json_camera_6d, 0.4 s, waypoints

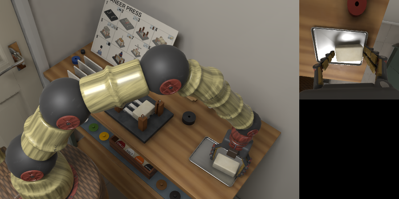R 294 245 1160, -4 62 78, 86 41 -29, 102. Base. Camera 1081, 3 -62 -78
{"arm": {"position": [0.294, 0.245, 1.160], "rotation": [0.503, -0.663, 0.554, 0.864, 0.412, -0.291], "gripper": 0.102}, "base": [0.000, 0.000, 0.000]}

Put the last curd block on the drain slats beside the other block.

{"arm": {"position": [0.294, 0.245, 1.160], "rotation": [0.502, -0.666, 0.552, 0.864, 0.411, -0.289], "gripper": 0.085}, "base": [0.001, 0.000, 0.000]}
